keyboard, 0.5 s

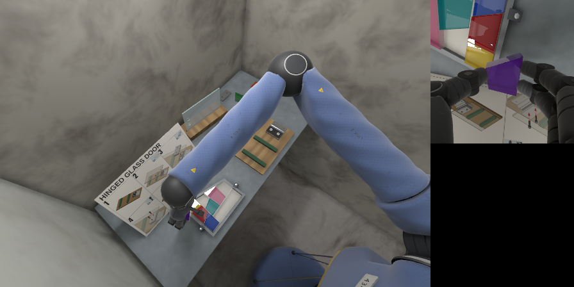R -161 886 171, -9 100 1, -48 -3 -88, 41, tips 0 -31 176, 15 33 178, -15 32 178. Base. Camera 990, -4 88 48, 100 4 0

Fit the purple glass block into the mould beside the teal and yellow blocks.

> d60 f34 w61 e11 x14
